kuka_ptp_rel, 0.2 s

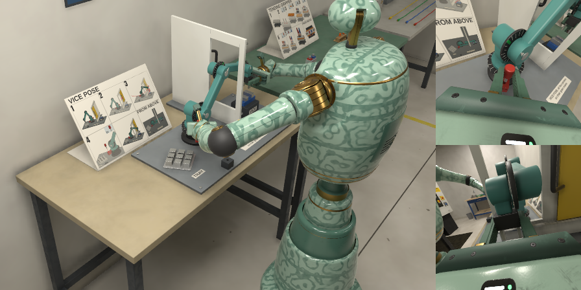R joints 52 23 -42 41 -73 105 -137, 549 -127 1029, -3 100 7, 100 3 0, 42. L joints 61 69 -90 108 34 1 -147, 502 236 987, 65 -63 -42, -69 -72 -1, 20. Torso joints 404. Base. Camera -553 1464 2013, 51 -65 -57, -77 -63 4

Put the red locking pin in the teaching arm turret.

R: GRIP(31.6)
L: PTP_REL {A1 -1.20, A2 -0.63, A3 0.76, A4 -0.93, A5 -0.48, A6 0.43, A7 -0.26}
L: GRIP(0.0)
